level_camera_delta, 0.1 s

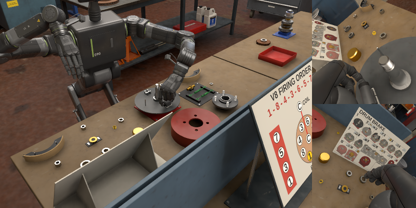R -341 526 999, 0 100 0, 54 1 -84, 96, tips 15 -12 123, 21 106 124, 4 106 125, -13 107 122, -28 104 102. L 35 742 1065, -1 100 0, 72 1 69, 36, tips 14 -12 124, 16 -80 125, 6 -45 63, -10 -43 56, -22 -42 51. Base. Camera 1639, -1 58 81, 100 3 0

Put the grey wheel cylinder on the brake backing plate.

Rt500500500i500500500m500500500r500500500l500500500 L500503500500500500485t502484499i501515498m500500500r500500500l500500500 B500500500
